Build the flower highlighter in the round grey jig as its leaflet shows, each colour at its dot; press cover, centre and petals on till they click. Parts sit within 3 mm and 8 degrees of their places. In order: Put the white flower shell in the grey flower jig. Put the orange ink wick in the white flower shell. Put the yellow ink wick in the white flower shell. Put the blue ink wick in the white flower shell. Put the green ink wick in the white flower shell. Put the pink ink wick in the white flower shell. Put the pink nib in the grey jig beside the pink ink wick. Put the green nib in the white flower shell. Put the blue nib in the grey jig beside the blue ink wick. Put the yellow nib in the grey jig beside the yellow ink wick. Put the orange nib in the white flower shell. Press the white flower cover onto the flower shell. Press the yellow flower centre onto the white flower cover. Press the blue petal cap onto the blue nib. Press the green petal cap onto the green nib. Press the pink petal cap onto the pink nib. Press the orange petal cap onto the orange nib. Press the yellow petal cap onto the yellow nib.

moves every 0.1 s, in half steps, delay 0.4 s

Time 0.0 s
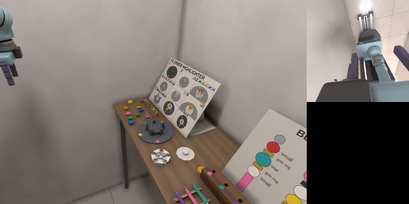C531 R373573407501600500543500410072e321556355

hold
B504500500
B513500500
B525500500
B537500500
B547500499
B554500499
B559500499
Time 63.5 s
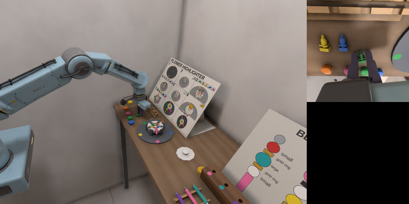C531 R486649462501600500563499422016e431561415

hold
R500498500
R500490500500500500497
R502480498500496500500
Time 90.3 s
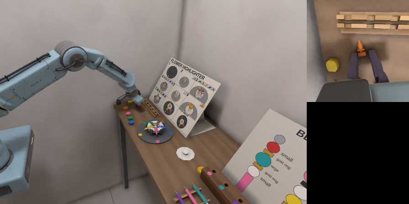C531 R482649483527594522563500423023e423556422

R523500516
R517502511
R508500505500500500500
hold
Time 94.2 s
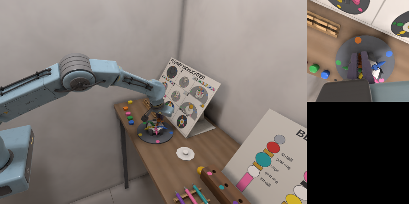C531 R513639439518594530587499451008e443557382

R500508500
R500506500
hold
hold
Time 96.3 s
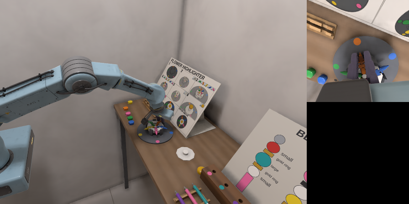C531 R513643439518594529586499449013e444560383

R533454435496514504500
R544470415496520504500
R551490402496524504500
R553508402496524504500
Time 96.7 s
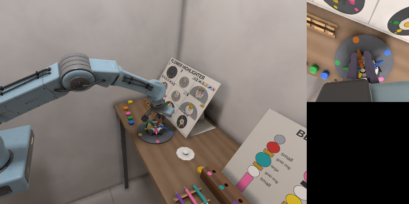C531 R515635435519594528585499447013e442556381

R553530400496524504500
R551544400494524502500
R546550412494522502500
R539546429496518502500
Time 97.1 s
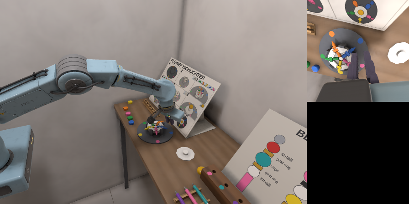C531 R526632415520595522574500433018e445558374

R525532454498510500500
R512516475500506500500
hold
R502502498
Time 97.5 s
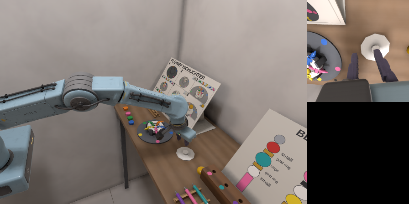C531 R536641398521597516563500423033e449568370

hold
hold
R500506500
R500510500
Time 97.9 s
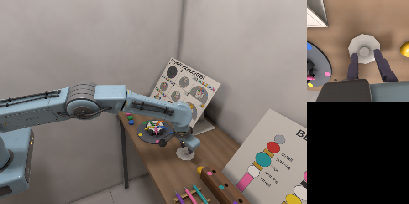C531 R538644393521597515560500420033e451574368

R500514500
R500514500500500498500
R500514500
R500510500
R502508498
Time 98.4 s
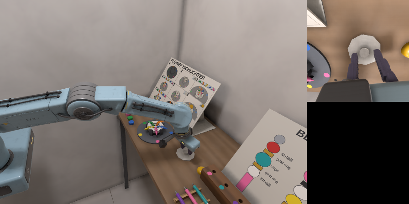C531 R538646393521597515560500420033e451575368

R502506498
R502504498
hold
hold
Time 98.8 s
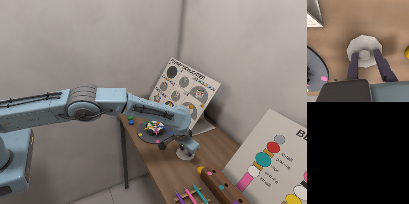C531 R538649392522596515560499420033e451576368

R500500500500500500485
hold
hold
hold
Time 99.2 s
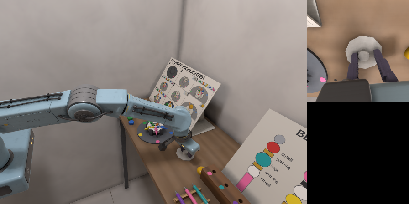C531 R539649392522596515560499420033e451577368

R500500500500500500492
hold
hold
R500492500500500500504
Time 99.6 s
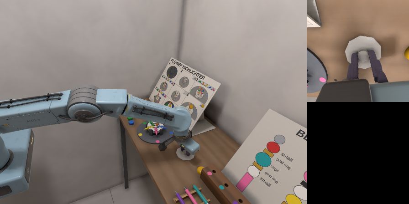C531 R539649392522596515560499420022e451577368

R498482502
R489464511500498500500
R478450526500496500500e486448499
R459450549500494500500e478432506
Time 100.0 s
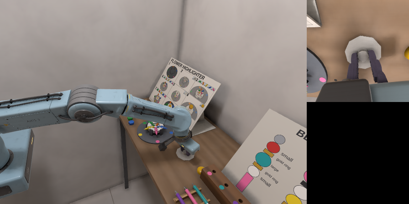C531 R539649392522596515560499420022e451577368

R441464568500492502500
R430478581500492502500
R430492581500492500500
R430500581500490500500
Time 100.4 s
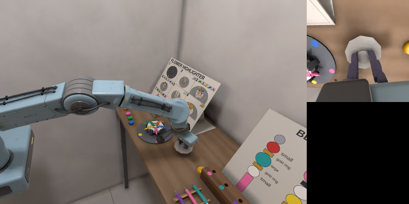C531 R533640398521596516562499422022e448566368

R431500579500490500500
R441500568500492500500
R450500558500494502500
R469500536
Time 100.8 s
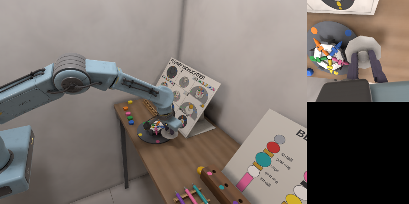C531 R518637416520596517567499426022e441552375

R485500517500498500500
hold
R498500502
hold
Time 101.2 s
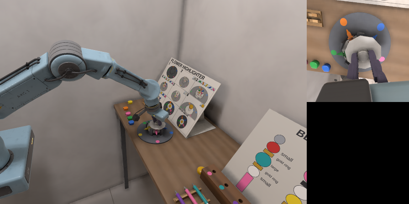C531 R507637428519597518571499429022e438547381

hold
R500504498500502500500
R498510496
R498512498498502500500
R500512498
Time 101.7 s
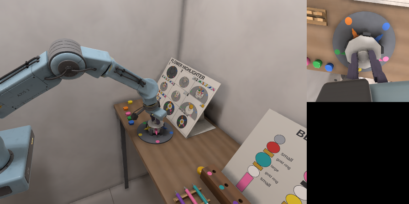C531 R506637429519596518571499430022e437547382

R500512500
R500514500
R500514500
R500518500
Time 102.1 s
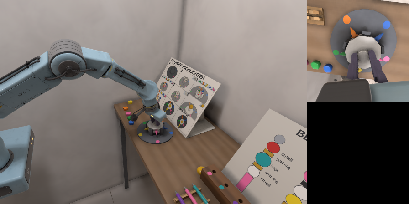C531 R506639429519597517570499429022e437547383

R500524500
R500528500
R500528500
hold
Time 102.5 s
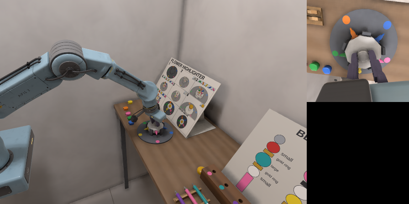C531 R506640429520596518570499429022e438548383

hold
R500514500
R500504500500500504511
R500500500
hold
